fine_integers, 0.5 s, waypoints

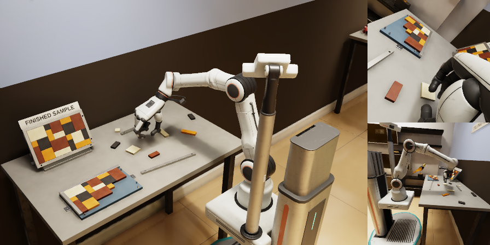R 575 197 915, 1 10 -99, 6 99 11, 16, tips 24 40 154, 25 93 156, 9 61 104, -14 57 93, -30 56 84. Base. Camera -754 1153 1982, 64 -57 -52, -66 -75 2
57466,19720,91485,983,31243,1644,1642,2407,3964,15404,2452,9332,15595,862,6139,10438,-1396,5711,9316,-3019,5554,8434,0,0,0

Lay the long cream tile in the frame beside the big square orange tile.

63018,6322,87138,1558,31331,748,1823,2413,3892,15460,2445,9432,15638,805,6167,10455,-1400,5712,9383,-2944,5541,8417,1,1,-2
